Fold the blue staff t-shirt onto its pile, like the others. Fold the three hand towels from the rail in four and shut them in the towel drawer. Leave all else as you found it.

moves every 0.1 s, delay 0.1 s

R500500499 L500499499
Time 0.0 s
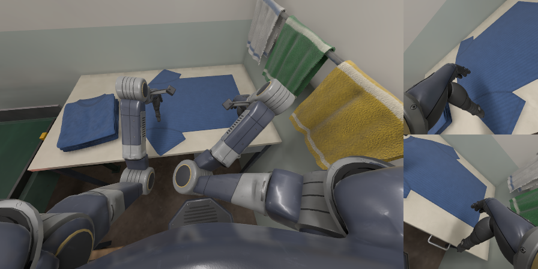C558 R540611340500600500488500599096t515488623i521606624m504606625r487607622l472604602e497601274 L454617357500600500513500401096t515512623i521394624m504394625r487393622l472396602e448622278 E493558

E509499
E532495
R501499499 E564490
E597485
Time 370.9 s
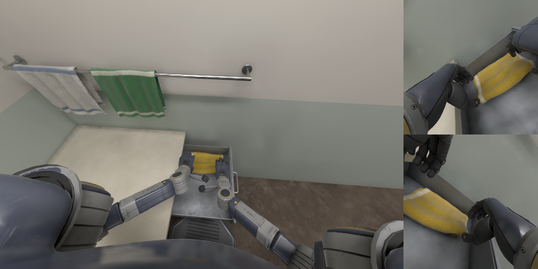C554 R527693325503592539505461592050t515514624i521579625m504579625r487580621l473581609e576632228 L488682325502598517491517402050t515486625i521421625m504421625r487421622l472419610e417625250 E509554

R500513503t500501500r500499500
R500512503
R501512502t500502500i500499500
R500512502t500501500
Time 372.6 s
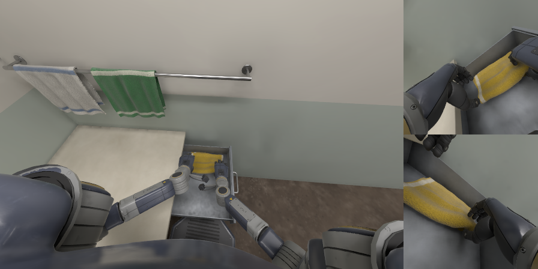C554 R527704328503593537505462593035t515523624i521572626m504573625r488572621l473574609e569633229 L488682325502598517491517402050t515486625i521421625m504421625r487421622l472419610e417625250 E509554

Rt500503500i500497500m500499500l500496500
Rt501509498i500494499m500497499r500497500l500497500
Rt501517495i499490498m500494499r500497500l500497500
Rt502523491i499487496m500492498r500497500l500497500
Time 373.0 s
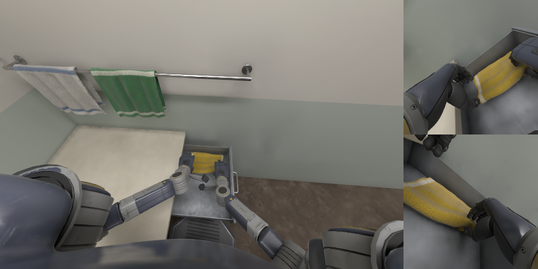C554 R527704328503593537505462593020t516533623i521566624m504570624r488567621l473569609e569633229 L488682325502598517491517402050t515486625i521421625m504421625r487421622l472419610e417625250 E509554

Rt502518493i500489497m500493499r500497500l500497500
Rt502514494i500488497m501494499r500496500l500497500
Rt502514494l500497500
Rt501516493i499487496m500494498r500497500l500497500
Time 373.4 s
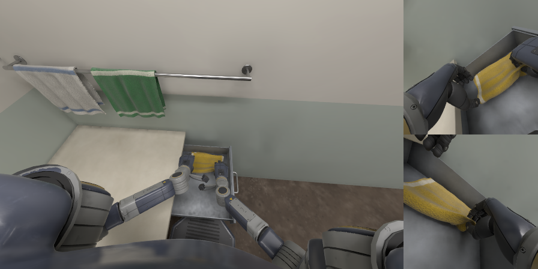C554 R527704328503593537505462593006t517542620i521562624m504564624r488563621l472565609e569633229 L488682325502598517491517402050t515486625i521421625m504421625r487421622l472419610e417625250 E509554

Rt501517493i499486496m500494498r500497500l500497500
Rm500494498
Rt502517492i500485495m500493498r500497500l500498500
Rt502518492i500484495m500493498r500497500l500498500
Rt502519492m500493498l500498500
Rr500498500l500498500
Rt501520491i498484494m501492497r500497500l500498500
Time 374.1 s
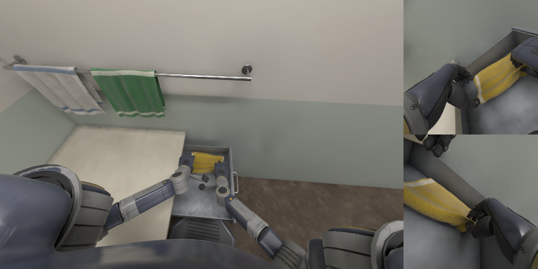C554 R527704328503593538505462593004t517542622i522561626m504562625r487558622l472559609e569633229 L488682325502598517491517402050t515486625i521421625m504421625r487421622l472419610e417625250 E509554

R501499499t501521490i498483494l500498500
R500495497502500500500
R500491496505500500500m500492497r500498499
R500489495506500500500
R500488495506500499500r500498499
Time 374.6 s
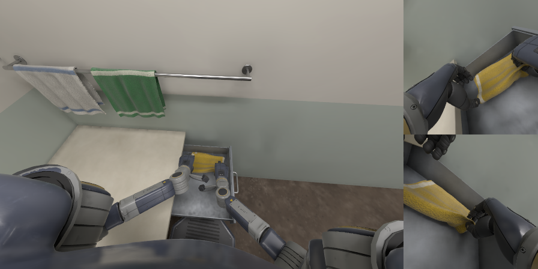C554 R527701327503591542505458591004t516542622i520561626m504561625r487557622l472557609e573632228 L488682325502598517491517402050t515486625i521421625m504421625r487421622l472419610e417625250 E509554

R499489496506500499500i500483493m501492497l500499500
R499489496507500500500
R500490495506500500500t502521490
R500490495506500499500m500491496
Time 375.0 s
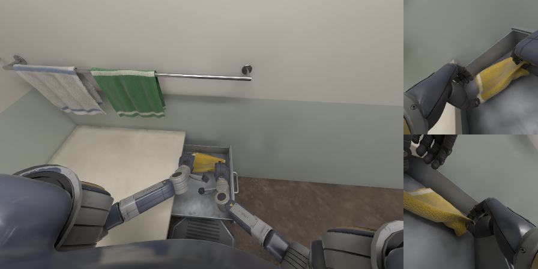C554 R527696326504586550504450586004t517542622i522561626m504561625r487557622l472556609e576632228 L488682325502598517491517402050t515486625i521421625m504421625r487421622l472419610e417625250 E509554

R499490496506500499500e507498504
R499491496506500500500
R500491496506500500500
R500491496506500500500
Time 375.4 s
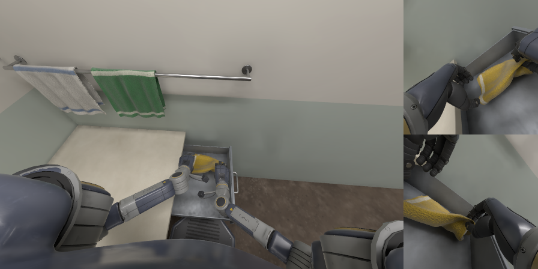C554 R527692324504582558504442581003t517543622i522561626m504561625r487557622l472556609e579631229 L488682325502598517491517402050t515486625i521421625m504421625r487421622l472419610e417625250 E509554

R499494497504500500500
R500498498
hold
hold
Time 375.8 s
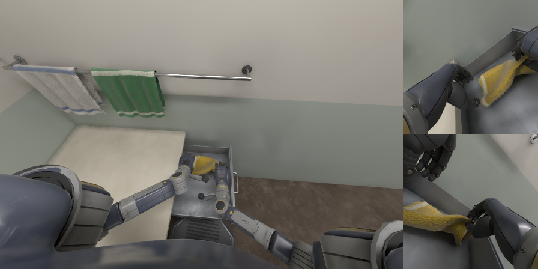C554 R527690324504579561504439579003t517543622i522561626m504561625r487557622l472556609e579631229 L488682325502598517491517402050t515486625i521421625m504421625r487421622l472419610e417625250 E509554

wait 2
R501499505503500500500
R501499510505500500500
R500499512505501500500
R500499512505501500500
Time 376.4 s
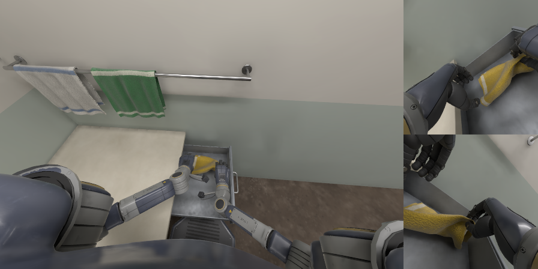C554 R527690328505575565504434575003t517543622i522561626m504561625r487556622l472556609e576632230 L488682325502598517491517402050t515486625i521421625m504421625r487421622l472419610e417625250 E509554

R501499512505500500500r500498500
R501499511506500500500
R501498511506500500500
R501499511505501500500
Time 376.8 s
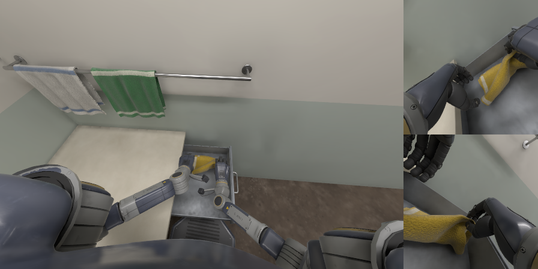C554 R527690334505570571504428570003t517543621i522561626m504561625r487556622l472556609e571633231 L488682325502598517491517402050t515486625i521421625m504421625r487421622l472419610e417625250 E509554

R501503506
R500507501501500500500
R500508499
R501508498
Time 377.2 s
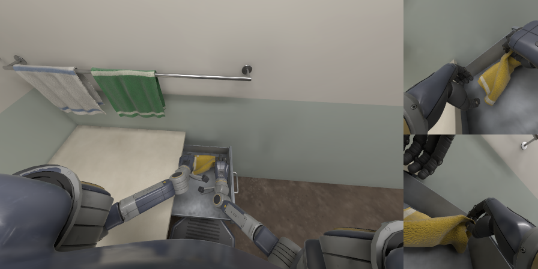C554 R527692335506568573505427568003t517543621i522561626m504561625r487556622l472556609e566634231 L488682325502598517491517402050t515486625i521421625m504421625r487421622l472419610e417625250 E509554

R500505494
R499502490
R499501489499500500500
R499500488
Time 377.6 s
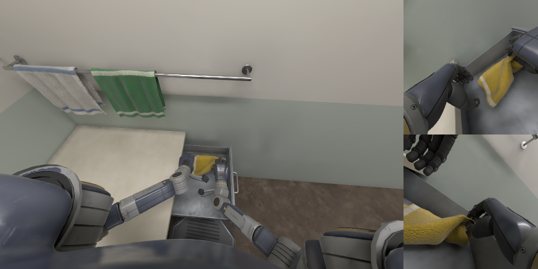C554 R527694332506569572505427569003t517543621i522561626m504561625r487556622l472556609e568634231 L488682325502598517491517402050t515486625i521421625m504421625r487421622l472419610e417625250 E509554

R499501488499500500500
R499501488
R499501488499500500500
R499501488499500500500
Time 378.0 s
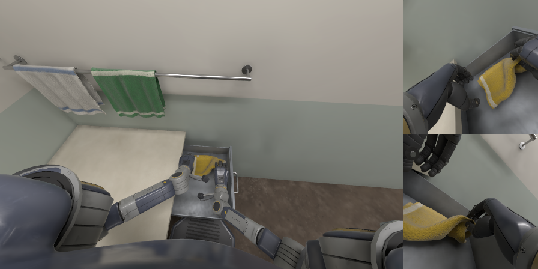C554 R527695327506570571505428570003t517543621i522561626m504561625r487556622l472556609e571633231 L488682325502598517491517402050t515486625i521421625m504421625r487421622l472419610e417625250 E509554

R499500489
R499500489499500500500
hold
R500500497
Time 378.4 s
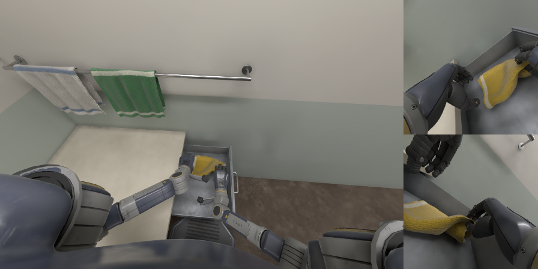C554 R526695323505571570505429571003t517543621i522561626m504561625r487556622l472556609e574632231 L488682325502598517491517402050t515486625i521421625m504421625r487421622l472419610e417625250 E509554

hold
hold
L502510498
L503520496499499500500
L503524495498499500500
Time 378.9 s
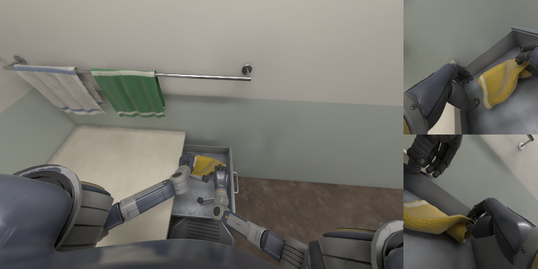C554 R526695323505571570505429571003t517543621i522561626m504561625r487556622l472556609e574632231 L489686324501599517492517402050t515486625i521421625m504421625r487421622l472419610e419626250 E509554

L504523495
L503524495499499500500e508504502
L503523496498499500500e508504503
L502519497
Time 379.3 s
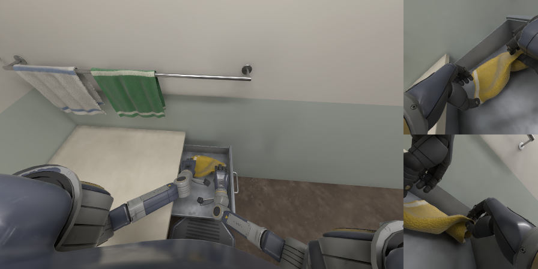C554 R526695323505571570505429571003t517543621i522561626m504561625r487556622l472556609e574632231 L490697323501599514493514401050t515486625i521421625m504421625r487421622l472419610e423628250 E509554

L501515499
L500514499
L500514499
L500514499
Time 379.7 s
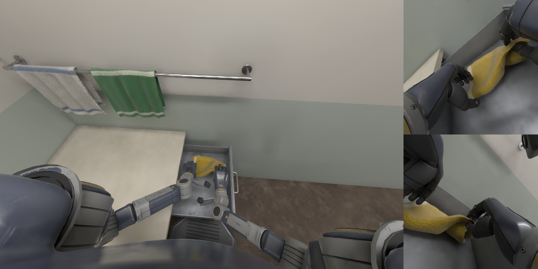C554 R526695323505571570505429571003t517543621i522561626m504561625r487556622l472556609e574632231 L490704322501599514493514401050t515486625i521421625m504421625r487421622l472419610e425629250 E509554

L500513500
L500507499
L499502499
hold
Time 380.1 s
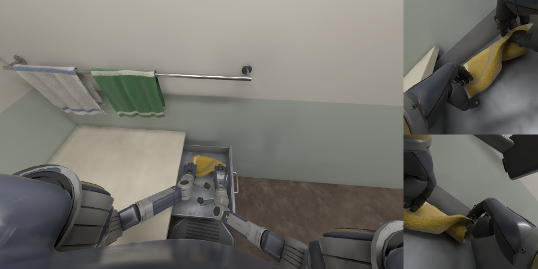C554 R526695323505571570505429571003t517543621i522561626m504561625r487556622l472556609e574632231 L491708322501599514493514401050t515486625i521421625m504421625r487421622l472419610e427630250 E509554

Lt500498500r500503500l500503500
L500500499t501493499i500503500m500501500r500506500l500506500
Lt500495500m500503500r500503500l500502500
Lt500494500m500502500r500503500l501503500
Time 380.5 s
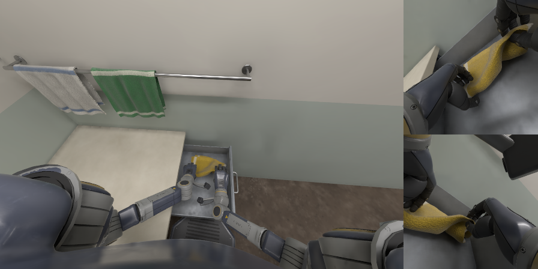C554 R526695323505571570505429571003t517543621i522561626m504561625r487556622l472556609e574632231 L490708322501599514493514401044t515481624i521422625m504422625r487425622l472423610e427630250 E509554

Lt501486497i500508499m500505499r500503500l501503500
Lt500497500i500502500m500501500
Lt501490498i500507499m500504500r500503500l500503500
Lt501483495i499512498m500506499r500503500l500503500
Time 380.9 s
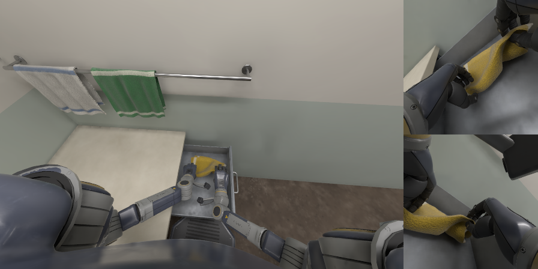C554 R526695323505571570505429571003t517543621i522561626m504561625r487556622l472556609e574632231 L490708322501599514493514401032t516473623i521426625m504425625r487428622l473426610e427630250 E509554

Lt502477492i499515497m500508498r500503500l500503500
Lt501483494i500513497m500508498r500504500l500504500
Lt501491497i500509498m500506499r500505500l500505500
Lt500494498m500505500
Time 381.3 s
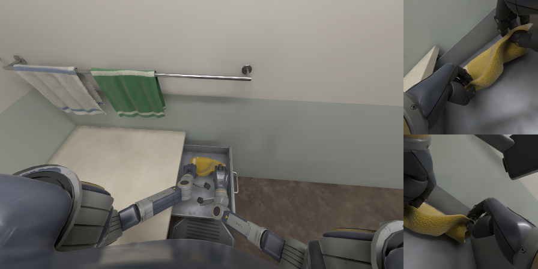C554 R526695323505571570505429571003t517543621i522561626m504561625r487556622l472556609e574632231 L490708322501599514493514401007t517456619i521436624m504433623r487433622l473431610e427630250 E509554

Lt501491497i500510498m500505500r500504500l500504500
Lt501490496i500511497m500506499r500503500
Lt501488496i500511497r500503500l500503500
Lt501486494i499513496m500507498r500503500
Ll500502500
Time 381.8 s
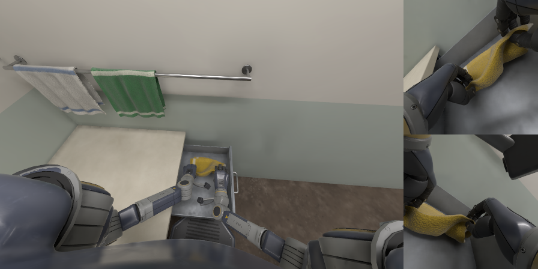C554 R526695323505571570505429571003t517543621i522561626m504561625r487556622l472556609e574632231 L490708322501599514493514401005t517456620i521436625m504436624r487438622l473436610e427630250 E509554

Lt501486494i499514496r500503500l500502500
Lm501507498
Lt501485493i500514495
Lt501484493i500515495m501507498r500502499l500502500
Lm500507498
hold
Li500516495m500508498r500502500
hold
Lt501483492l500501500
Li499516494m501508497r501502499
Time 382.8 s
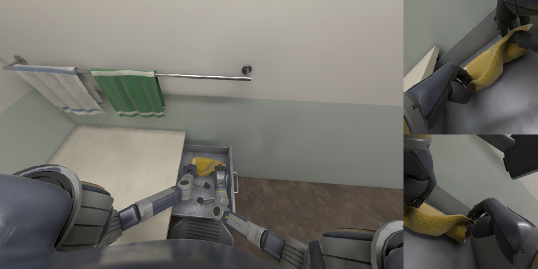C554 R526695323505571570505429571003t517543621i522561626m504561625r487556622l472556609e574632231 L491708322501599514493514401004t517456621i521437625m504438625r488441622l472441610e427630250 E509554

Lt501482492
Lm500508497
Lr500502500
R500499500 L500499500i499517494l500501500
R500498500 L499497501501500500500
R500497500 L499493502502500500500
R500496501 L499488503502500500500t501482491m501508497
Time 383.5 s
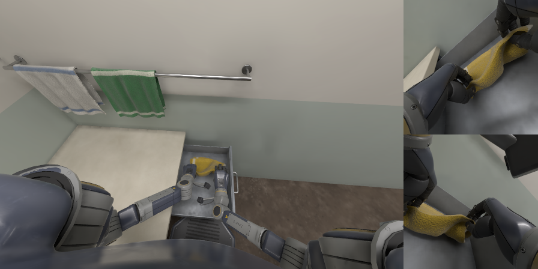C554 R526695323505571570505429571003t517543621i522561626m504561625r487556622l472556609e574632231 L490707323501599515493515401004t517456621i521437626m504438625r487442622l472441610e427630250 E509554

R500494502 L499483505503500500500
R501492503 L499480506504500500500e493497502
R501491503 L499478507505500500500e493497503
R501491504 L499478508504500500500r500502499
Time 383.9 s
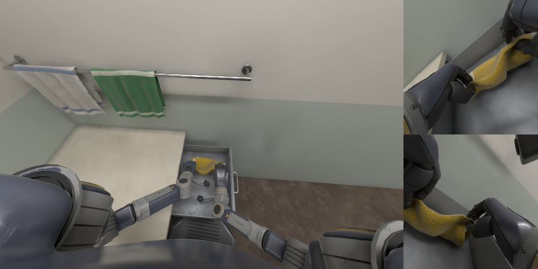C554 R526692325505571570505429571003t517543621i522561626m504561625r487556622l472556609e575632231 L490699325501598519493519402003t517456621i521437626m504438625r487442622l472442610e424629250 E509554

R501490504 L499479508504500499500
R501489505 L500479508504500499500
R500488505 L500479508503500500500
R500487506 L500480508502500500500
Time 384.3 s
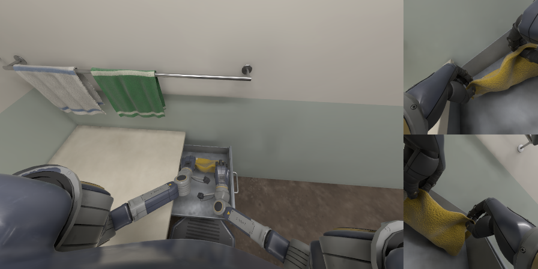C554 R527687327505571570505430571003t517543621i522561626m504561625r487556622l472556609e577632230 L490689330502597525493525403003t517455621i521436626m504438625r487442622l472442610e422628249 E509554

R501485507 L500480509503500500500
R501485507 L499479509e500500502
R502484508 L500479509502500500500e500500502
R502482509 L500480510503500500500e502501501
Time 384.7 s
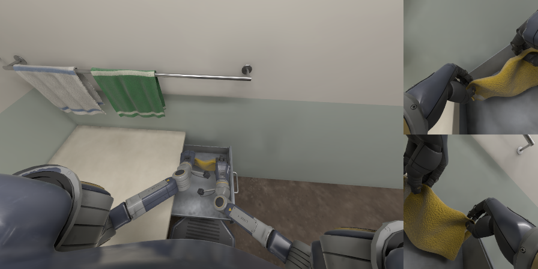C554 R527680331506571570505430571003t517543621i522561626m504561625r487556622l472556609e578631229 L490680335502596528493528404003t517455621i521436626m504438625r487442622l472442610e422628250 E509554

R501481509 L501480510503500500500e504502500
R501481510 L501480510503500500500e505502500
R502480511 L500480510e506502500
R501479511 L501480510502500499500
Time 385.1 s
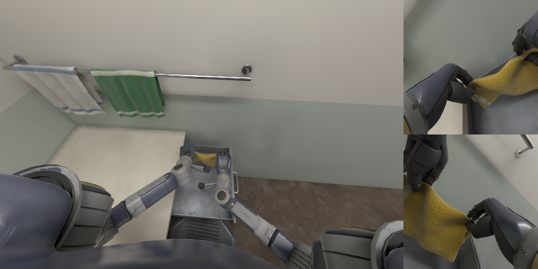C554 R528672336506571570505430571003t517543621i522561626m504561625r487556622l472556609e577631228 L490671340502595531493532405003t517455621i521436626m504438625r487442622l472442610e424629250 E509554

R501482509 L501484509503500499500
R501486507501500500500 L500487507t501482492
R501490504 L500491504
R501493502 L501495502
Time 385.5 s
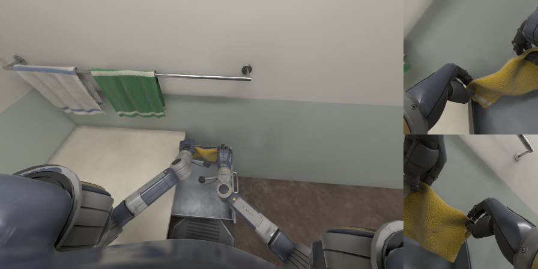C554 R528666339505571570505429571003t517543621i522561626m504561625r487556622l472556609e576632228 L490666343503594534493534406003t517455621i521436626m504438626r487442622l472442610e427630249 E509554

L500497500501500500500i499519493m500509496r500502500l500501500
hold
hold
hold
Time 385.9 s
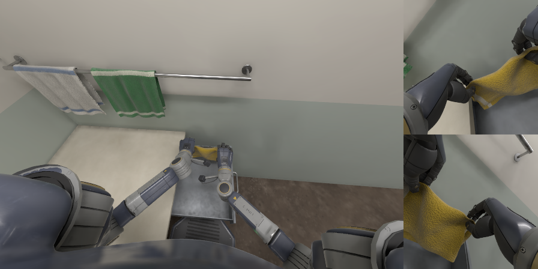C554 R528665340505571571505429570003t517543621i522561626m504561625r487556622l472556609e576632228 L490665343503594534493534406003t517455621i520436626m504438626r487443622l472442610e427630249 E509554

hold
hold
hold
hold
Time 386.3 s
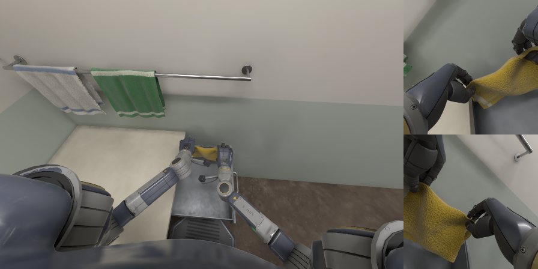C554 R528665340505571571505429570003t517543621i522561626m504561625r487556622l472556609e576632228 L490665343503594534493534406003t517455621i520436626m504438626r487443622l472443610e427630249 E509554

hold
hold
hold
hold
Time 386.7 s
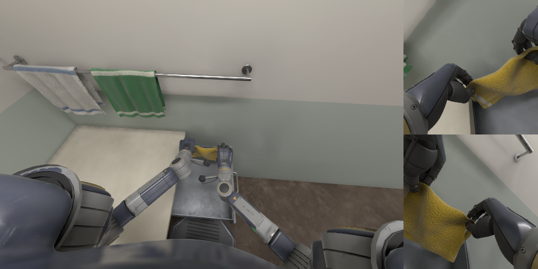C554 R528665340505571571505429570003t517543621i522561626m504561625r487556622l472556609e576632228 L490665343503594534493534406003t517455621i520436626m504438626r487443622l472443610e427630249 E509554

hold
hold
hold
hold
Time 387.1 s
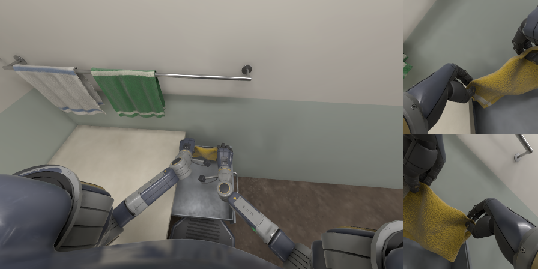C554 R528665340505571571505429570003t517543621i522561626m504561625r487556622l472556609e576632228 L490665343503594534493534406003t517455621i520436626m504438626r487443622l472443610e427630249 E509554

hold
hold
hold
R500499502 L501499502
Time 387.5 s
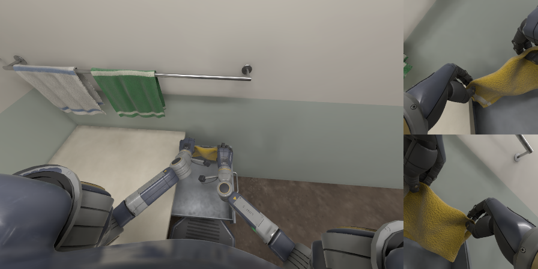C554 R528665340505571571505429570003t517543621i522561626m504561625r487556622l472556609e576632228 L490665343503594534493534406003t517455621i520436626m504438626r487443622l472443610e427630249 E509554

R500498504 L501498504
R501496508 L501496508
R501495513 L501495512501500500500
R502494518501500500500 L501494518502500500500
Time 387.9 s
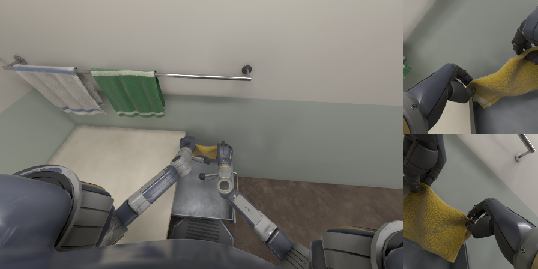C554 R528664344505571571505429570003t517543621i522561626m504561625r487556622l472556609e572632228 L490664347503594535493535406003t517455621i520436626m504438626r487443622l472443610e431631249 E509554

R503493520 L502493521502500500500
R503494521502500500500 L502493521502500500500
R502494521 L502494520502500500500
R502495519 L501496519502500500500
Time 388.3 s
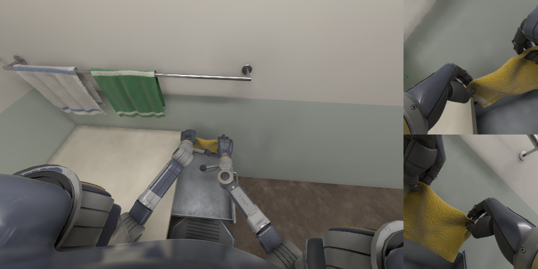C554 R529661354505569572505428569003t517543621i522561626m504561625r487556622l472556609e563634230 L491661357503593536493537407003t517455621i520436626m504438626r487443622l472443610e447634247 E509554

R502495518501500500500 L501496519502500500500
R502496517502500500500 L501496518502500500500e545498500
R502496516 L501496516503499500500e537496503
R502497515 L501497514
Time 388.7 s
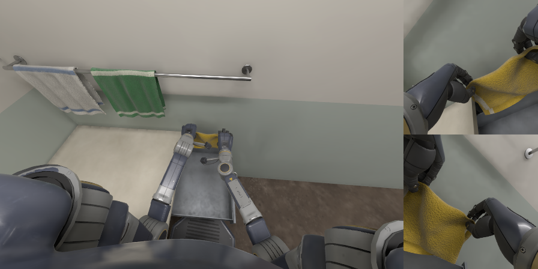C554 R530660362505568573505427568003t517543621i522561626m504561625r487556622l472556609e553634234 L492660365503592539494539408003t517455621i520436626m504438626r487443622l472443610e466633247 E509554

R501498514501500500500 L500498513502500500500
R501498512502500500500 L501498512502500500500
R500498510 L501498510502500500500
R500498508502500500500 L500498508502500500500
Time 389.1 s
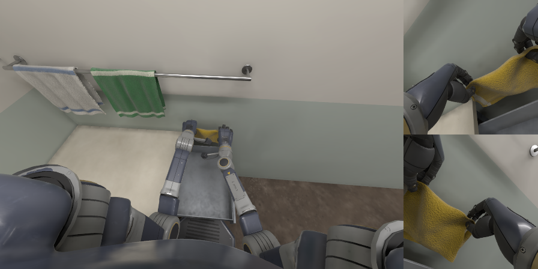C554 R531660368505567574505426567003t517543621i522561626m504561625r487556622l472556609e547634238 L492659371503591541494541409003t517454621i520436626m504438626r487443622l472443610e473632250 E509554

R501498506 L500498506503500500500
R501499504 L501499503
R500499503501500500500 L500500502502500499500
R500501501 L500502500
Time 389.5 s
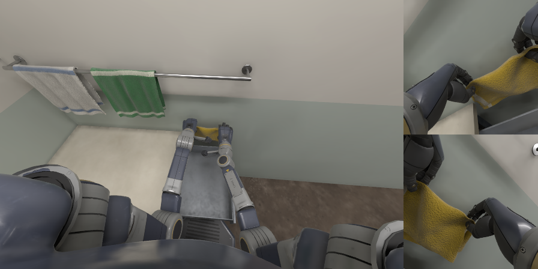C554 R531659371506566575505425566003t517543621i522561626m504561625r487556622l472556609e546633240 L492659374503590543494544410003t517454621i520436626m504438626r487443622l472443610e474631251 E509554

R500504500501500500500 L500505499
R500509500 L500510499
R500514500 L500514499
R500518499 L500517499
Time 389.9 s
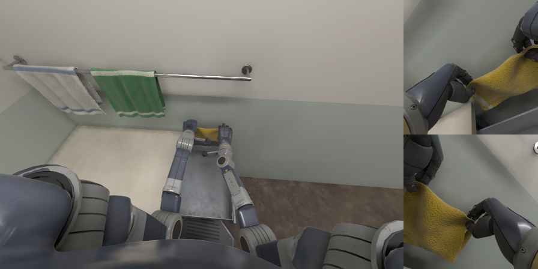C554 R531664371505566575505425565003t517543621i522561626m504561625r487556622l472556609e546633242 L492664374503590544494544410003t517454621i520436626m504438626r487443622l472443610e474632251 E509554

R500520499 L500520499
R500520499 L500521499
R500520500 L500521499
R500519500 L500519499
